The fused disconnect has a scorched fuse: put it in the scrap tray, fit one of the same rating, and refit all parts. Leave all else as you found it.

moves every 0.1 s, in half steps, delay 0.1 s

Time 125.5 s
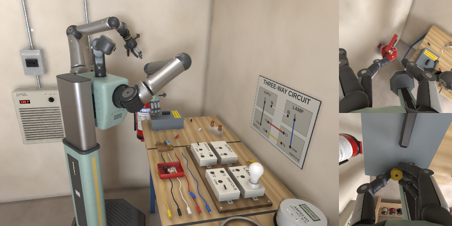C522 R479655630500600498523498403024t500481645i523514646m500522647r477514646e523557577 L450571686541585534565500424027t500524645i523398629m500478646r477397629e347529659

R499498497503618499500t500503499m500495499r500502500
R499500497502620501500t500502499i500502500
R501500498502618501500e510510497
R499498497503620499500e498490493
R499498497503620499500t500505499i500499500m500493498r500499500
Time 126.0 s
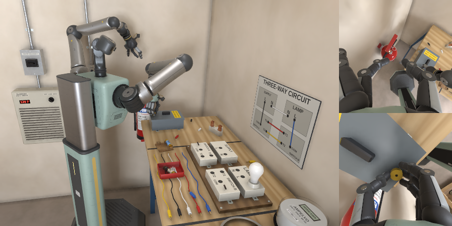C522 R480655630498600499423498436025t500480645i523516646m500522647r477516646e524558576 L450571686541585534565500424027t500524645i523398629m500478646r477397629e347529659

R499500497503618499500t500507498i500498500m500492498r500498500e507510498
R499500497503620499500t500508498m500492498
R498498499503620499500i500498499e503502499
R498498499502618501500t500506498m500493499e495490496
R496498499503620499500t500505499i500501500m500494499r500501500
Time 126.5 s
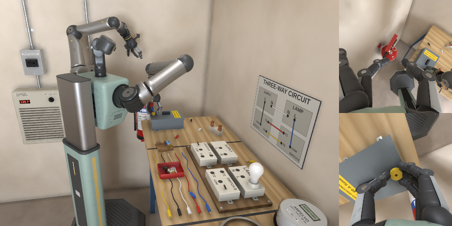C522 R480655630498600501408498540024t500480645i523514645m500522647r477514646e525559575 L450571686541585534565500424027t500524645i523398629m500478646r477397629e347529659

R498498499503618499500t500504499e503508503
R498500499503620499500t500503499i500502501m500495499e497500503
R498500499503620499500t500502499m500497499r500501500e490488503
R498500499503618499500t500501500i500499500m500499500r500500501
R498500499502604501500t500501500i500499499m500501500r500499500e500506506
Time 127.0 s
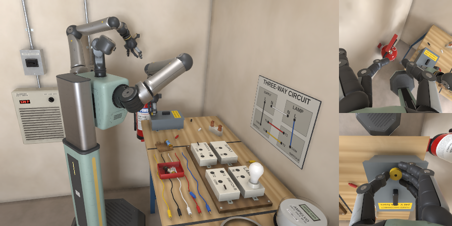C522 R479655630500600502484498599025t500479646i523515646m500521647r477515646e525558575 L450571686541585534565500424027t500524645i523398629m500478646r477397629e347529659

R500498500500522500500t500501500i500500499r500500499
R501496498500434500500t500500499i500501500m500502500r500501500
R501496498497390501500t500499499i500502500m500502500r500502500e494486492
R501496498497382501500t500497499i500504500m500504500r500504500
R500496500497380501500t500494500i500508501m500506500r500509501
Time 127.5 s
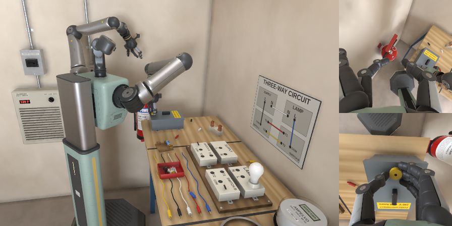C522 R479655630499600501449498586030t500476645i523516645m500524647r477516646e524556574 L450571686541585534565500424027t500524645i523398629m500478646r477397629e347530659

R501498498499380502500t500495500i500508501m500504500e492486497
R501498498499382502500t500497500i500507501m500501500r500507501
R500498500500380500500m500498499
R498500499498382499500r500502500e485484505
R498498499498382499500
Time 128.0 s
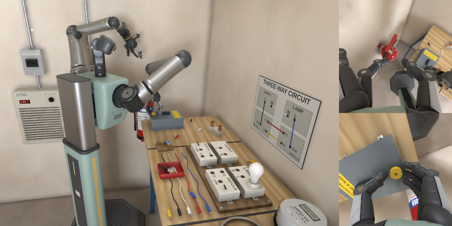C522 R480655630498600500400498492036t500472645i523525646m500526647r477525647e521552574 L450571686541585534565500424027t500524645i523398629m500478646r477397629e347529659

R498498499497382501500t500501500e484482503
R500498500497380501500
R500500500499380502500e482482504
R498498499499380502500
R497498497497380501500
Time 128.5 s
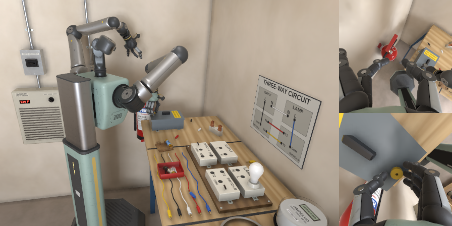C522 R480655631499600498452498412035t500473645i523525646m500526646r477525647e518548575 L450571686541585534565500424027t500524645i523398629m500478646r477397629e347529659

R497498497498382499500e479480505
R499500497499382502500
R499500497499382502500e479480499
R499500497499382502500
R497498497500380500500
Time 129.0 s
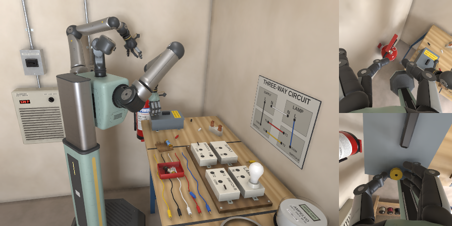C522 R479655630501600498557498418035t500473645i523525646m500526646r477525647e512543575 L450571686541585534565500424027t500524645i523398629m500478646r477397629e347529659

R498498495498382499500e481482500
R499498496497382501500
R499500497497382501500e482484496
R499502496499380502500t500502500i500499500m500499500r500498500
R501502496499380502500t500506500i500496500m500495500r500495500e482484496
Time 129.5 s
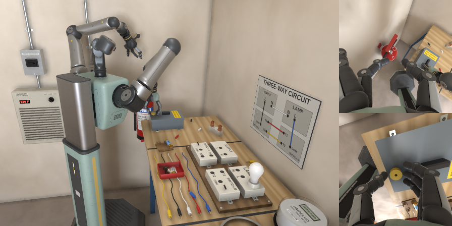C522 R479655630502600500597498525034t500473645i523525646m500525646r477525647e506538574 L450571686541585534565500424027t500524645i523398629m500478646r477397629e347530659

R501502496499388502500r500495500
R499500496500430500500t500506500i500496500m500496500r500495500
R499500497500474500500i500496500m500495500r500496500
Rt500503499i500499500m500499500r500499500
Rt500508497i500497499m500496499r500497499
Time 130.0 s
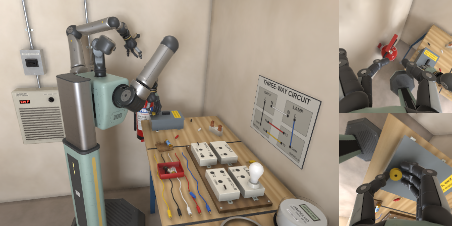C522 R479655630501600501570498571025t500479645i523520646m500521647r477519647e504536573 L450571686541585534565500424027t500524645i523398629m500478646r477397629e347529659

R501498498500508500500t500514494i500495498m500494497r500495497
R501498498500550500500m500493498r500495498
R500498500501594498500t500514495i500495499m500491498r500495499
R501498503503614499500t500515494i500496499m500489497r500496499e512514508
R501498503503620499500
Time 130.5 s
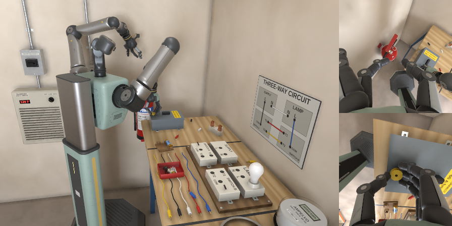C522 R478656630502600500594498533023t500481644i523514645m500522647r477513645e506538574 L450571686541585534565500424027t500524645i523398629m500478646r477397629e347529659

R502498501503622499500t500513495
R502498501503622499500t500512496i500500501m500489497
R503498499503620499500t500510497i500501501r500501501e516516503
R503498499503620499500t500509497m500490497
R503498499501620498500t500508497i500502500m500492498r500502501
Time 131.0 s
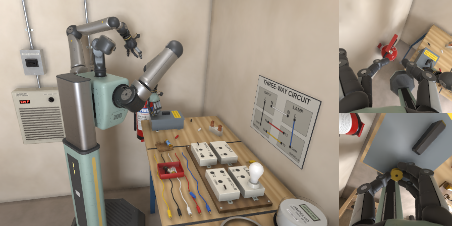C522 R479656630501600499563498422023t500481645i523513645m500522647r477512645e512543575 L450571686541585534565500424027t500524645i523398629m500478646r477397629e347529659

R503498499501620498500t500507497m500493498e521520501
R503498497503618499500t500506498i500503500r500502500
R501498496503620499500t500505499i500502501m500492498r500502501e520518497
R501498496503618499500m500491498
R499498496503620499500t500507497
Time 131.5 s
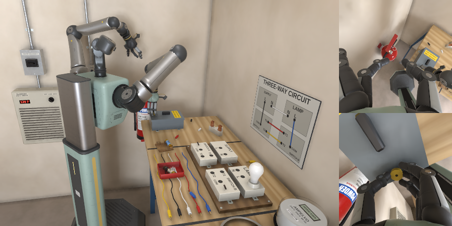C522 R479656630499600498469498405024t500481645i523516645m500522647r477514645e516547575 L450571686541585534565500424027t500524645i523398629m500478646r477397629e347529659

R499498497503618499500t500507498e518518498
R499498497503620499500i500499500m500493498r500499500
R499498497503618499500t500506498
R499498497502618501500t500505498e513516498
R499498497502620501500i500501500m500494498r500501500
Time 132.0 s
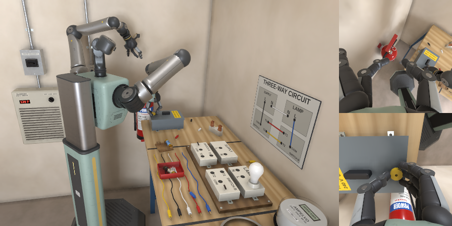C522 R480655630498600500400498497024t500481645i523516646m500522647r477514646e522553574 L450571686541585534565500424027t500524645i523398629m500478646r477397629e347529659

R497500497503618499500t500504499m500494499
R496498499501620498500t500503499e507514505
R496498499501620498500t500504499
R498498499503620499500m500494498e504512506
R498498499503620499500t500504499m500496499
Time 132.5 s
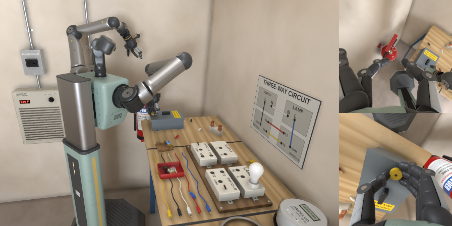C522 R479656630499600501443498582024t500479646i523517646m500521647r477515646e524556575 L450571686541585534565500424027t500524645i523398629m500478646r477397629e347529659

R498500499503618499500t500502500m500499500
R498500499503604499500t500500499m500501500e502510507
R498498499500522500500t500500499i500501500r500501500
R498496499499432502500t500499500i500502500m500502500r500502500
R501494498499390502500t500499500m500502500e494486492
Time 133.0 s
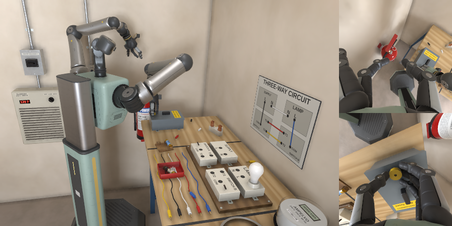C522 R479655630500600502490498600027t500477646i523517646m500522647r477516646e525558575 L450571686541585534565500424027t500524645i523398629m500478646r477397629e347529659

R503494497498382499500t500498500i500504500m500504500r500504500
R501496498498380499500t500495499i500506500m500505500r500507500
R500500500497380501500r500507500e492488499
R500500500497382501500t500497500i500504501m500501500r500506501
R501498498499380502500t500499500i500503501e487484500
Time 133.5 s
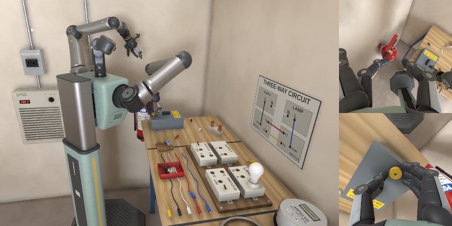C522 R480655630498600501411498546036t500473645i523523646m500527647r477523646e523555574 L450571686541585534565500424027t500524645i523398629m500478646r477397629e347529659

R501498498499382502500
R498498499500380500500m500499500
R498500499498382499500e483484507
R498498499497380501500
R498498499497380501500e480480503
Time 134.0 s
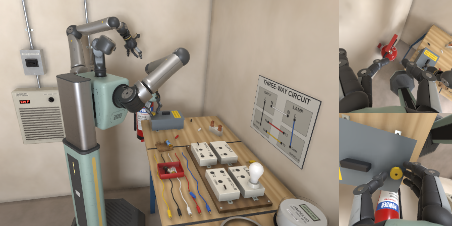C522 R479655630498600499426498433036t500472645i523525647m500526647r477525647e519550575 L450571686541585534565500424027t500524645i523398629m500478646r477397629e347529659

R498498499499380502500
R499498497499382502500
R499498497500382500500e479480505
R499500497498380499500
R497500497497380501500e478480503
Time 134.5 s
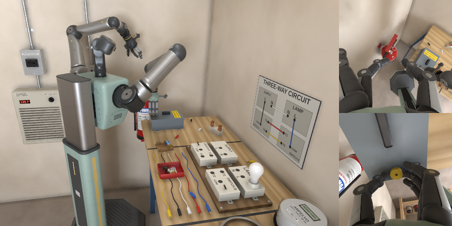C522 R479655630500600498516498401036t500472645i523525647m500526647r477525647e515546575 L450571686541585534565500424027t500524645i523398629m500478646r477397629e347529659

R497500497497382501500
R499498497499382502500
R499498496499380502500e482480498
R499498496499380502500
R499500496499380502500
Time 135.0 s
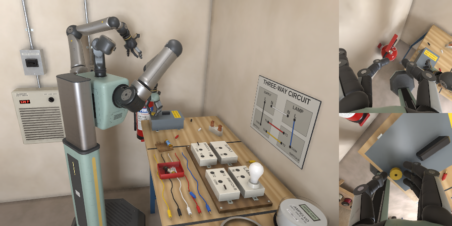C522 R479655630502600499598498482036t500472645i523525647m500526647r477525647e508539574 L450571686541585534565500424027t500524645i523398629m500478646r477397629e347529659

R499502497497382501500t500503500i500498500m500497500r500498500e482486498
R501502496498382499500t500506500i500495500m500494500r500495500
R499502496499390502500i500495500r500495500
R499500497499432502500t500506500i500495500m500494500r500495500
R501500498500474500500t500504499i500498500m500497499r500498500
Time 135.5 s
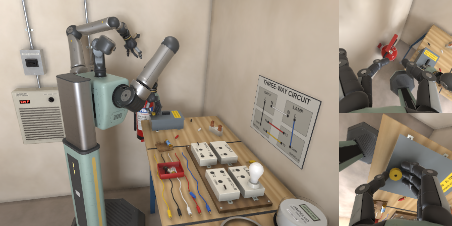C522 R479656630501600501574498568027t500477645i523521647m500521647r477521647e505537574 L450571686541585534565500424027t500524645i523398629m500478646r477397629e347529659

Rt500510496i500495498m500494497r500496498
R499498497t500517493i500492497m500490496r500493497
hold
Rr500495499
R500498500500526500500e499500502
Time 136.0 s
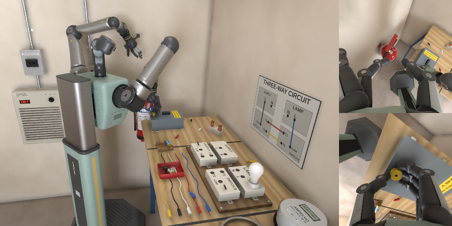C522 R479656630502600501570498571023t500481644i523513644m500521647r477514644e505537574 L450571686541585534565500424027t500524645i523398629m500478646r477397629e347529659

R502498501503574499500i500498500m500487497r500497500
R501496503503608499500t500513495r500498500
R501496503503620499500r500499500e516516508
R502498501503622499500t500511496i500501500m500488496r500501500
R502498501503622499500t500509497i500502501m500491498r500502501
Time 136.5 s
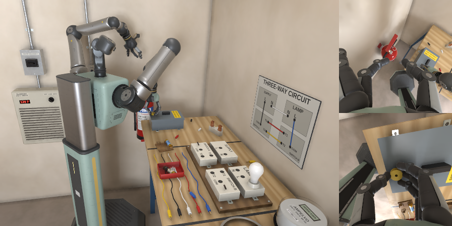C522 R479656630502600499599498489022t500481644i523511644m500521647r477511644e508540575 L450571686541585534565500424027t500524645i523398629m500478646r477397629e347529659

R502498501503620499500t500508498i500503501r500503501e518518504
R502498501503622499500t500507498r500503501
R503498499503620499500t500506498
R503498499503620499500i500502501m500492498r500502501e518518502
R503498499503620499500t500505499
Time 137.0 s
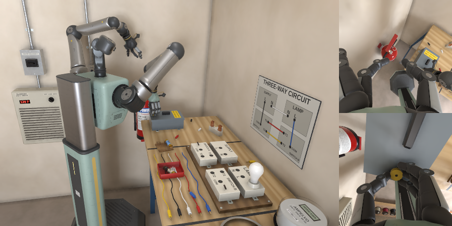C522 R479656630501600498534498406023t500481645i523514645m500522647r477514645e513545575 L450571686541585534565500424027t500524645i523398629m500478646r477397629e347529659

R501498498503620499500
R501498498502618501500t500504499i500501500m500493498r500501500e520520498
R501498498502618501500i500502500
R501498498503618499500t500502499m500494498r500502500
R499498497501620498500e515518499
